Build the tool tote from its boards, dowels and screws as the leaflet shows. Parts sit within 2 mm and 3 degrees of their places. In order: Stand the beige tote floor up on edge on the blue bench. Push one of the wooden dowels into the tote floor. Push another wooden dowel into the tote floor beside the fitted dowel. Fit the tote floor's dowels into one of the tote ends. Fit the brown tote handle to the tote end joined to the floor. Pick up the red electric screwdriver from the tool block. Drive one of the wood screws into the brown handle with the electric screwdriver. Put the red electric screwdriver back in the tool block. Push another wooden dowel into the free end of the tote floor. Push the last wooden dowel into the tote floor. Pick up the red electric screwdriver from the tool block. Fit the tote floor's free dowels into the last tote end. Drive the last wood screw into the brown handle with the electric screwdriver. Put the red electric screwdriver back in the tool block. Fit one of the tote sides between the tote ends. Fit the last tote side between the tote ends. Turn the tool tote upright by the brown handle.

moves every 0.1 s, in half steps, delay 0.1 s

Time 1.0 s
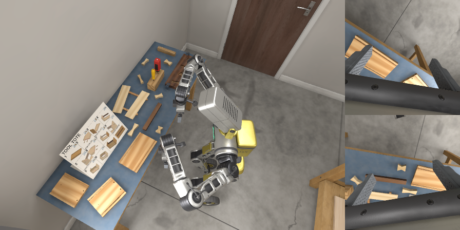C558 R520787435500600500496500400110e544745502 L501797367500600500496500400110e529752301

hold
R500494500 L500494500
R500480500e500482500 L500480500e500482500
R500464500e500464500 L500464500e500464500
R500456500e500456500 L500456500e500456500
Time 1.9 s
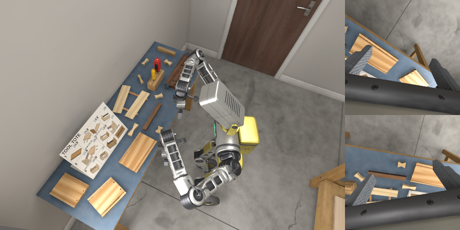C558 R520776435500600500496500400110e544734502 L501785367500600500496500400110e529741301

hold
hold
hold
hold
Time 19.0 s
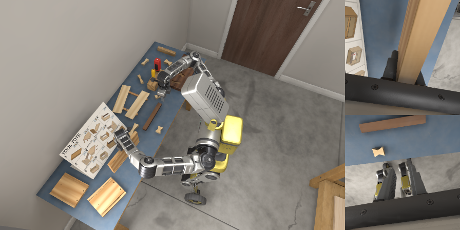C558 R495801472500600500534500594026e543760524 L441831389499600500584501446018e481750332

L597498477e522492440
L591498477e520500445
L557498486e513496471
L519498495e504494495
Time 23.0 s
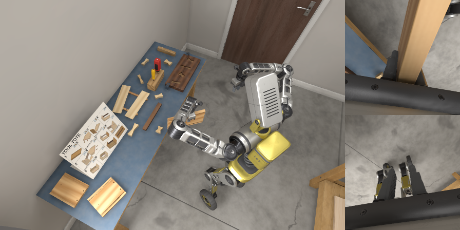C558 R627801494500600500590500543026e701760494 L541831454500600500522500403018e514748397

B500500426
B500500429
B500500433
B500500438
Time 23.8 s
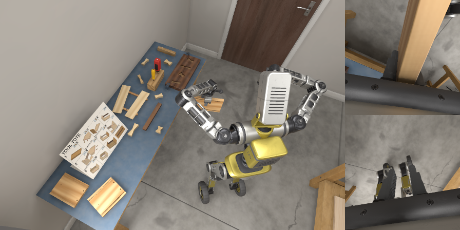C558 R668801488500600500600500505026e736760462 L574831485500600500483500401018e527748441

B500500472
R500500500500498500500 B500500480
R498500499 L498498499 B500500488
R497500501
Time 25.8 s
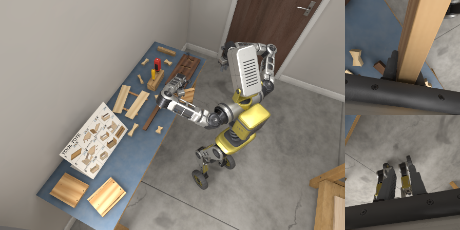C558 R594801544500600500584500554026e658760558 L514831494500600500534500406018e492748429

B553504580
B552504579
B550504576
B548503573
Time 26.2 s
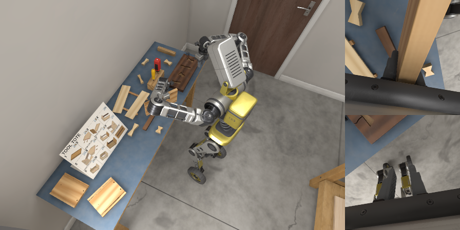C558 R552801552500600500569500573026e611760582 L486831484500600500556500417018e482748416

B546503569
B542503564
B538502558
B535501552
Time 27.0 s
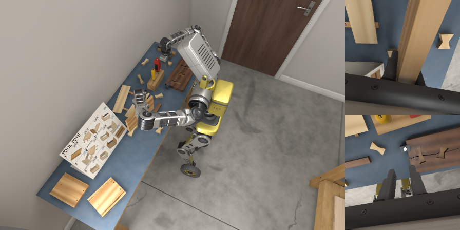C558 R493801546500600500540500592026e543760594 L454831460500600500581500441018e473748396

B510500515
R503500503 L501496503
hold
hold
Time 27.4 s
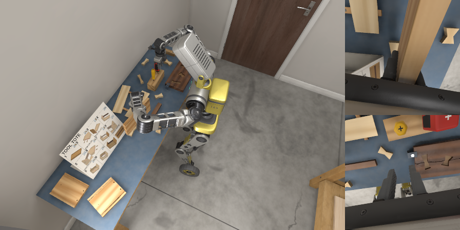C558 R487801544500600500537500593026e538760594 L451831457500600500583500444018e472748394

hold
R498500499
hold
hold
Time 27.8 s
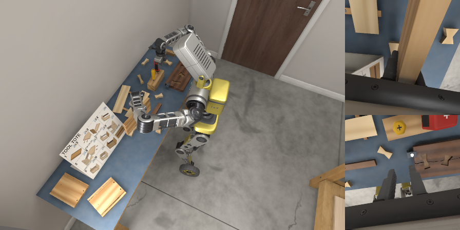C558 R487801544500600500537500593026e538760594 L451831457500600500583500444018e472748394

R511516540 L515498505489484486500
R521534581500502500500 L529498508479466473500
R526542599 L536498513476460470500
R525538596500502500500 L536498512476460470500
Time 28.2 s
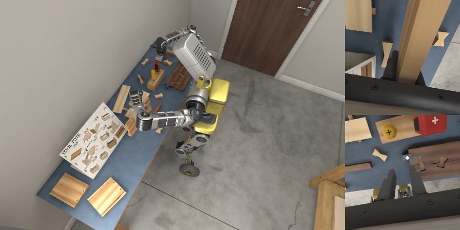C558 R490806556500600500538500593026e549764599 L455830459513599491590484459018e469749402

R525536592 L535498509475462467500
R524538594500502500500 L536498512475462467500
R525540596 L536496513476460470500
R526538595 L536496513476460470500
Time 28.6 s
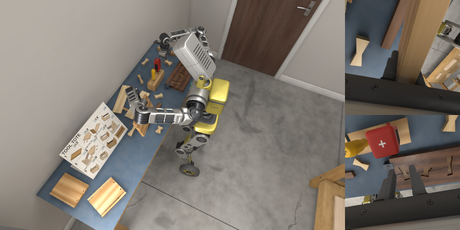C558 R496814577500600499539501592026e565769602 L463830461541589482590457493018e466753411

R525538592502502501500 L536496513477462468500
R524538594 L535494515477462468500e492524527
R524538596500502500500 L532494516474462469500e494526524
R524538594 L531494518474462469500e495530517
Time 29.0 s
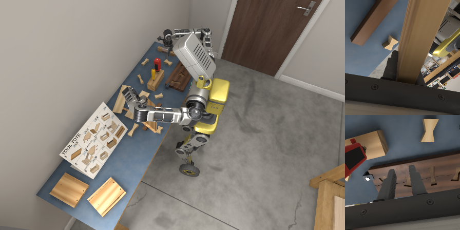C558 R501823598500600500540500592026e574771602 L471829465567573483574439528018e465759417

R524538594503502499500 L533494519477460468500e496526509
R524538594502502501500 L531494518477460468500
R524538594500502500500 L531494518477462468500
R524538594500502500500 L531494520477462468500e499542478
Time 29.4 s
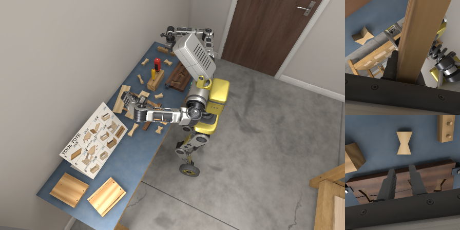C558 R507832619500600500541500591026e576772601 L478829469585552495544432559018e464765418

R525538592 L528492521477460468500
R524538589502502501500 L528492521477460468500
R520540579 L527494523477460468500
R514544563e466504503 L527494523475462467500e505532463
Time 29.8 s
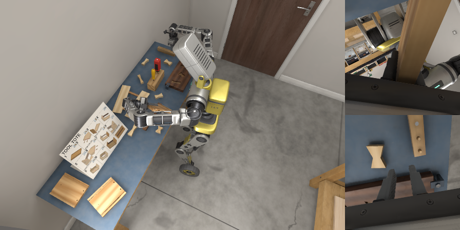C558 R512840639500600500543500590026e572774602 L485827474594531516507438578018e464772412

R506546536 L525494522475462467500e509536456
R501542513502502501500 L523496521477460468500e509520460
R501528503 L523496523477460468500e509514460
R500510500 L523496523476462470500e511512459
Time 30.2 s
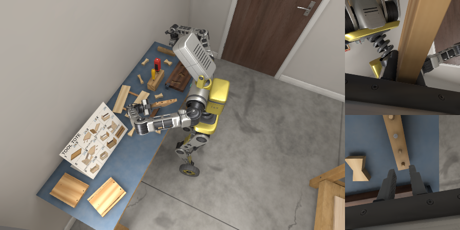C558 R514850646500600500543500590026e567776602 L490826479591512540468457584018e466778403

L521496522477462468500e513512460
L521496522477460468500e513504460
L522502520476462470500e515512461
L518502519480466471500e516514463
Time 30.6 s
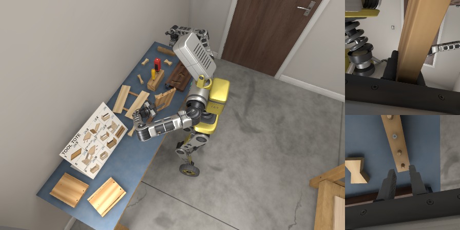C558 R514850646500600500543500590026e567775602 L495826484576502565436484575018e469780394

L512518512487476481500
L507532505493486490500
L501522503
hold
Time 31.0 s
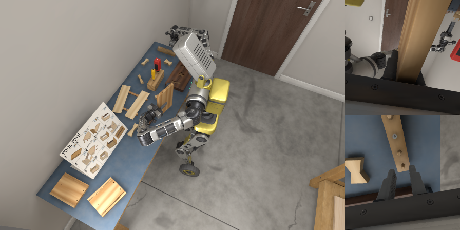C558 R514850646500600500543500590026e567775602 L497831486565499576424500565018e471784391

L502498501500502500500
hold
L500498500501500498500
hold
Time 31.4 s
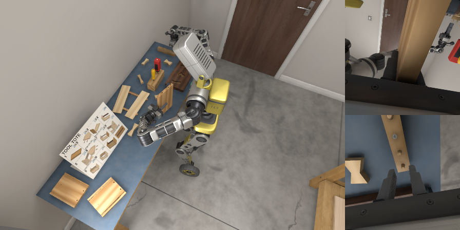C558 R514850646500600500543500590026e567775602 L497831486565500576424500565018e471784391

L500502500
L500512500
L500522500
L498524499
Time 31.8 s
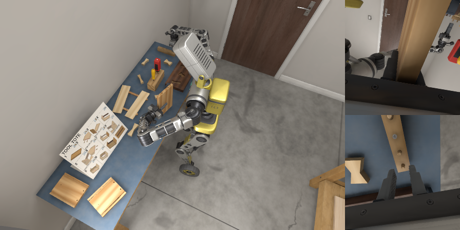C558 R514850646500600500543500590026e567775602 L497833486565499576424500565018e471786392

L500522500
L500518500
L500512500499500502500
hold
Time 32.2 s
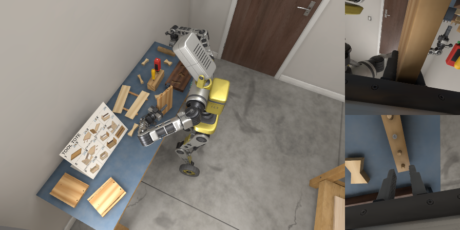C558 R514850646500600500543500590026e567775602 L497837487565499576424500565018e471788393

hold
R497514501
R497526503498500499500
R497528501
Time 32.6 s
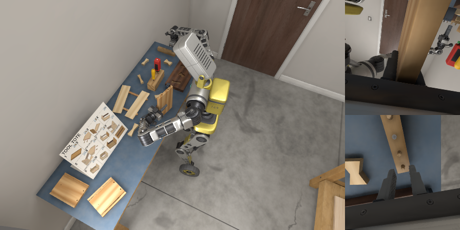C558 R514852646500600500543500590026e567775602 L497837487565499576424500565018e471788393

R500522500
hold
hold
R498500499
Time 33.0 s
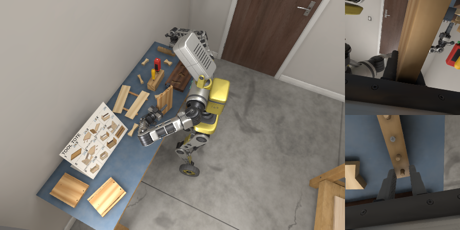C558 R513856646500600500543500590026e564777601 L497837487565499576424500565018e471788393

R498500499500500500474
hold
hold
hold
hold
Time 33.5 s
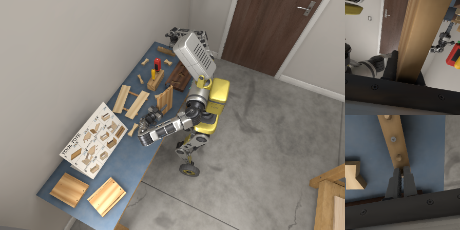C558 R513856646500600500543500590006e564777601 L497837487565499576424500565018e471788393

hold
R500472500
R498446495
R497442472
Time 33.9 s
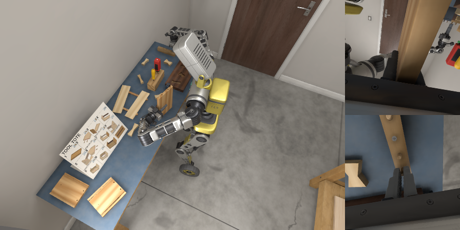C558 R513850646500600500543500590006e567775602 L497837487565499576424500565018e471788393

R494450449
R489458425
R486464407
R487466400
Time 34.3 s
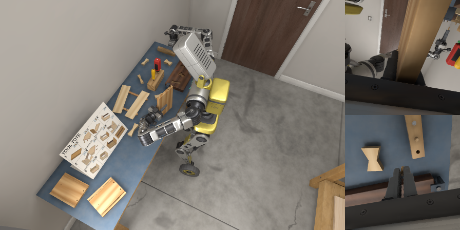C558 R511840630500600500543500590006e576772601 L497837487565499576424499565018e471788393

R485464400
R486466398
R486466398
R485466400
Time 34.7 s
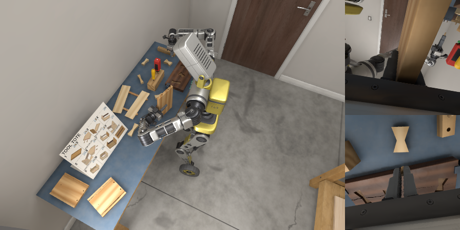C558 R508832608500600500543500590006e580771601 L497837487565499576424499565018e471788393

R485466400
R483466399
R485466400
R485466400
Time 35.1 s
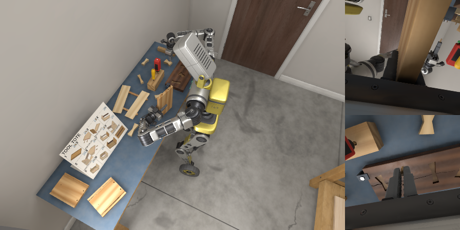C558 R505825586500600500543500590006e576771601 L497837487565499576424499565018e471788393

R485466400500500500500
R485466400e443486501 Le500502500
R485466400
R485466400
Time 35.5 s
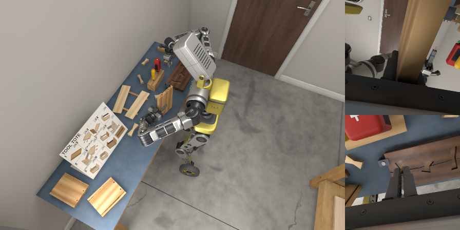C558 R502817563500600500543500590006e563768602 L497837487565499576424499565018e471788393

R487466400
R485466400
R485466400e410468471
R485466400
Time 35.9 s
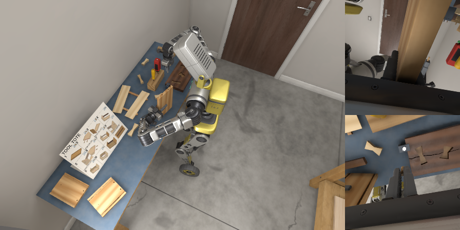C558 R499809541500600500543500590006e543763597 L497837487565499576424499565018e471788393

R485466400
R485466400
R487466400
R487466400
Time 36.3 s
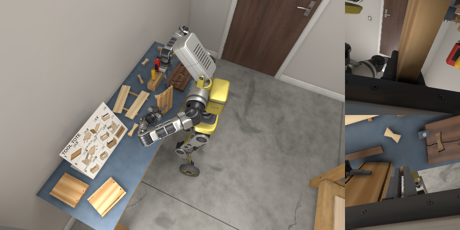C558 R497802519500600500543499590006e523756585 L497837487565498576424499565018e471789393

R485466400
R485466400
R485466400e448460414
R485466400
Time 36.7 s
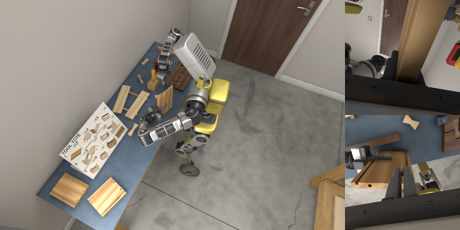C558 R493794496500600500543499590006e509748566 L497837487565499576424499565018e471788393

R487470405
R490490428
R493510456
R495512481
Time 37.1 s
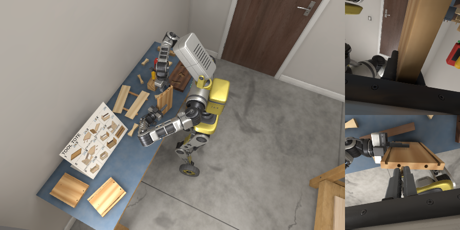C558 R491791480500600500543500590006e503744551 L497837487565499576424499565018e471788393

hold
hold
hold
R499510502497500501500
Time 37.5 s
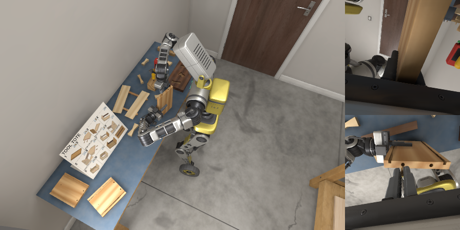C558 R491792480500600500543500590006e503744550 L497837487565499576424499565018e471788393

R501518503497500503500
R501520503
R500518500
R498518499
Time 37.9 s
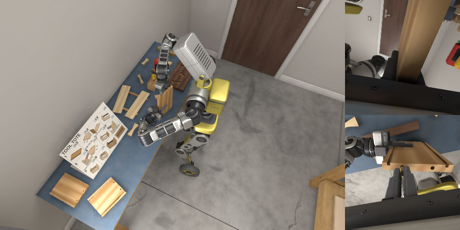C558 R491796480499600498543502590006e503746552 L497837487565499576424499565018e471788393

R500520500
R500524500
R499528502
R499530502
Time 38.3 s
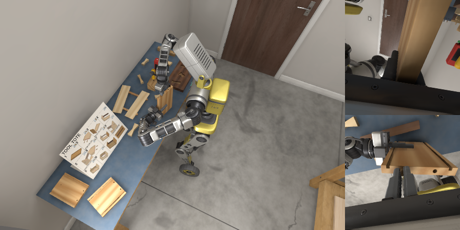C558 R491799480499600498544502590006e502748552 L497837487565499576424499565018e471788393

R499532502
R500528500
hold
hold
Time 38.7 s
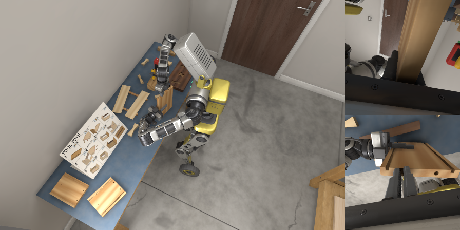C558 R491800480498600498544502590006e502748552 L497837487565499576424499565018e471788393

R499524502 L499508497
R499522502
R499514502
R499504502500500500520
R500502500
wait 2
